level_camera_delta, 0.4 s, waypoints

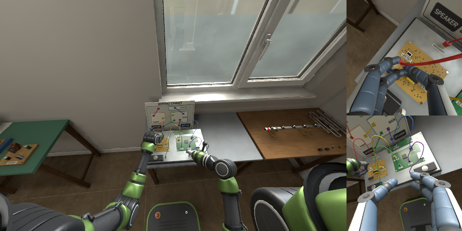R 127 664 304, -9 79 61, 96 23 -15, 27, tips 0 -23 146, 12 22 146, -12 21 147. L -149 819 463, -32 91 26, 78 9 62, 0, tips 0 7 142, 12 -15 148, -12 4 141. Base. Camera 1668, 0 74 67, 100 0 0

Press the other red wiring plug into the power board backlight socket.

R500500500500500500501t500500499i500500500m500500500 L497511517500501500500t500476485i500529486m500511493 B500501500
